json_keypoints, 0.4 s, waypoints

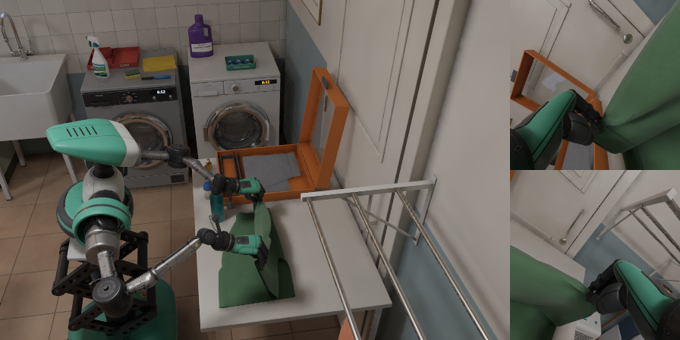R 593 -394 225, 42 -4 -91, 90 -9 42, 0, tips 19 37 124, 22 51 126, 4 46 125, -12 47 121, -28 49 109. L 661 3 131, 36 27 -89, -93 4 -36, 1, tips 17 -35 124, 22 -51 126, 4 -50 126, -13 -47 121, -27 -49 109. Base. Camera 393 -1422 1418, 14 78 -62, 98 -19 -1
{"right": {"points": [542.8, -388.9, 334.3, 583.8, -393.4, 221.1, 601.9, -395.2, 229.5], "thumb": [18.9, 36.5, 124.1], "index": [21.5, 50.6, 125.8], "middle": [3.9, 45.9, 124.5], "ring": [-12.5, 47.0, 121.2], "little": [-27.5, 49.0, 109.3]}, "left": {"points": [617.8, -29.7, 238.6, 651.2, 3.4, 127.7, 670.5, 2.6, 135.2], "thumb": [17.1, -34.8, 124.2], "index": [21.8, -51.0, 125.9], "middle": [4.4, -50.0, 126.1], "ring": [-12.6, -46.9, 121.3], "little": [-27.2, -49.0, 109.3]}, "base": [0.0, 0.0, 0.000]}

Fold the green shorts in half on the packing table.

{"right": {"points": [567.0, -387.3, 353.4, 607.7, -391.7, 240.1, 626.5, -393.7, 248.9], "thumb": [21.9, 81.2, 97.1], "index": [17.3, 22.8, 110.1], "middle": [5.6, 34.1, 117.2], "ring": [-12.4, 47.5, 122.0], "little": [-27.5, 48.9, 109.3]}, "left": {"points": [633.6, -27.5, 253.2, 667.3, 5.7, 142.5, 686.0, 4.9, 149.7], "thumb": [22.5, -80.1, 97.4], "index": [17.8, -22.9, 110.5], "middle": [5.7, -36.0, 117.4], "ring": [-12.5, -47.5, 121.1]}, "base": [0.5, -0.3, 0.000]}
